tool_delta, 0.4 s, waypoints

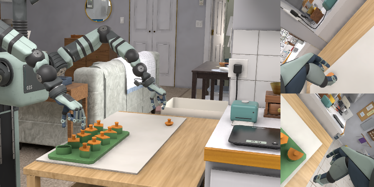R -227 387 1442, 0 100 0, 95 0 -33, 42, tips 12 2 105, 12 76 106, 6 36 62, -8 34 55. L 97 433 1988, 1 100 0, -98 1 18, 18, tips 13 -18 104, 13 -60 106, 6 -36 62, -9 -34 55. Base. Camera 1305, 0 18 98, 100 -2 0

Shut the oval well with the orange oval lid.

R500500500500500500499t500500500i500500500m500500500r500500500 L429456543499500513500t500501500i500501499m500500500r500500500 B500500500
